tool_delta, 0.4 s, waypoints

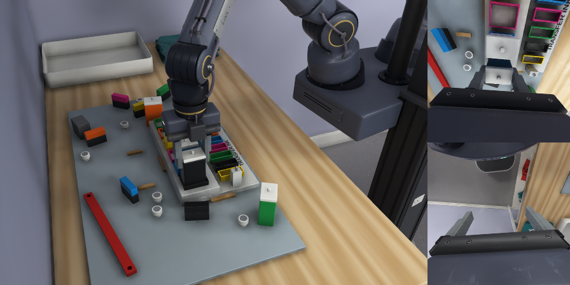R 328 262 1292, 0 100 0, -87 0 -50, 110. L -45 533 666, 0 100 0, 94 0 35, 50. Base. Camera 644, 0 59 81, 100 0 0

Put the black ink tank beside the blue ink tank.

R500500500500500500500 L500500502500500500515 B500500500
